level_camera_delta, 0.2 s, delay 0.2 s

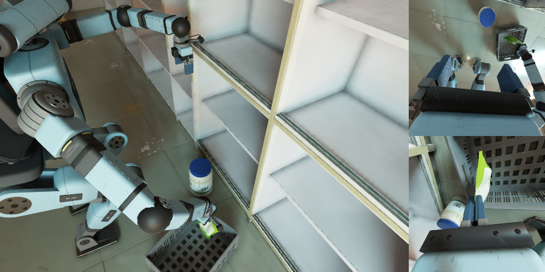R 4 1144 595, 13 98 16, -63 21 -75, 1. L -99 576 1041, 0 100 0, 48 0 -88, 94. Camera 1453, -1 70 71, 100 1 0

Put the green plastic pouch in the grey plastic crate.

R476578474500501500499 L500500500
